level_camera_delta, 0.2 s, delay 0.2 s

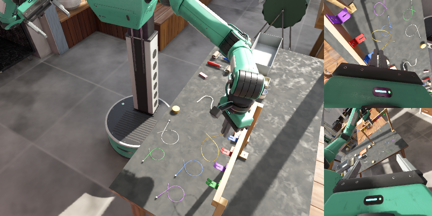R -400 427 831, 77 47 -43, -61 35 -71, 110. L 217 625 474, -7 100 -1, -35 -1 94, 6. Camera 945, 0 73 68, 100 0 0

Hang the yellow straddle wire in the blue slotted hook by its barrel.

R500500500500500500500 L515502491500500500495
